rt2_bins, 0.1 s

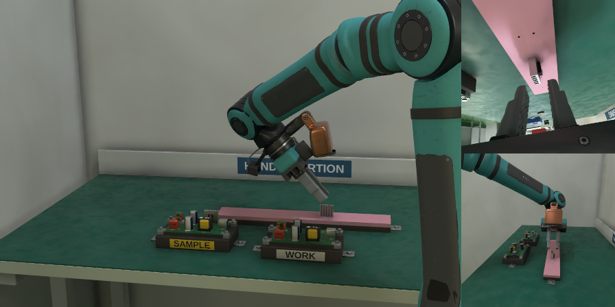R 432 349 69, 16 -64 -76, 97 24 0, 24. Camera -851 -83 491, 87 44 -24, 44 -90 -2

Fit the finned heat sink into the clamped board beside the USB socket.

0 129 126 124 128 128 128 198
